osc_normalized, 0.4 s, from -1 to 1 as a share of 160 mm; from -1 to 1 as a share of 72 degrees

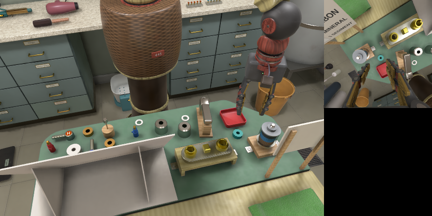R 679 120 152, 1 0 -100, -60 -80 -1, 54. Base. Camera 1041 -315 682, -65 25 -72, 39 92 -3

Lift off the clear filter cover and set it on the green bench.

[0.141, 0.088, 0.074, -0.001, 0.002, -0.620, -0.11, 0.000, 0.000, 0.000]
